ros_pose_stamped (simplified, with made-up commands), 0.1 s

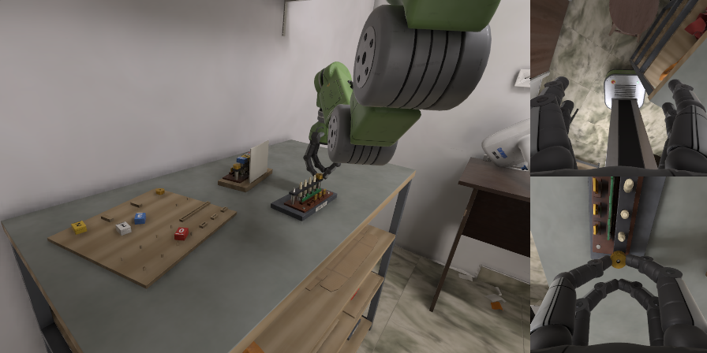R 132 -687 73, -2 -6 -100, 93 -37 0, 14, tips 18 -15 146, 18 15 146, -18 4 143, -18 -6 143. L 452 79 190, 0 0 -100, 0 -100 0, 126, tips 18 74 147, 18 -74 147, -18 -74 147, -18 74 147. Base. Camera 190 102 357, 13 -92 -37, -99 -16 6
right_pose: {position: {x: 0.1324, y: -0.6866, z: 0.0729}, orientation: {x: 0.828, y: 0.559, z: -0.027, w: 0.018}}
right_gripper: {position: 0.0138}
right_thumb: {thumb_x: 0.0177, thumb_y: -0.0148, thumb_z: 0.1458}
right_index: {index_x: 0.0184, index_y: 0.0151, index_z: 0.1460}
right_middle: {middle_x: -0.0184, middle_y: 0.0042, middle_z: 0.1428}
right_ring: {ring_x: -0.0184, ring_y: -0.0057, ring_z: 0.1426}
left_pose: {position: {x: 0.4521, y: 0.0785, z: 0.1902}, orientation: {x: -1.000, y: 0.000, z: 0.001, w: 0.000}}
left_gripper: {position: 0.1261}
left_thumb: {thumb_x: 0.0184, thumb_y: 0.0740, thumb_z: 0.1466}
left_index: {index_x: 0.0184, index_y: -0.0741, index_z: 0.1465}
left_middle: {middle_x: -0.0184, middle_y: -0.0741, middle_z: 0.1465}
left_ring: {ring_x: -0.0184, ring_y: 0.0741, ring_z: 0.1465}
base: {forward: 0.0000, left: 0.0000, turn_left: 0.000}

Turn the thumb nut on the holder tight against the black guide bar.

right_pose: {position: {x: 0.1288, y: -0.6848, z: 0.0729}, orientation: {x: 0.890, y: 0.454, z: -0.029, w: 0.013}}
right_gripper: {position: 0.0002}
right_thumb: {thumb_x: 0.0183, thumb_y: 0.0087, thumb_z: 0.1341}
right_index: {index_x: 0.0174, index_y: -0.0200, index_z: 0.1260}
right_middle: {middle_x: -0.0184, middle_y: -0.0196, middle_z: 0.1280}
right_ring: {ring_x: -0.0184, ring_y: 0.0180, ring_z: 0.1286}
left_pose: {position: {x: 0.4520, y: 0.0785, z: 0.1903}, orientation: {x: -1.000, y: 0.000, z: 0.000, w: 0.000}}
base: {forward: 0.0001, left: 0.0000, turn_left: 0.000}
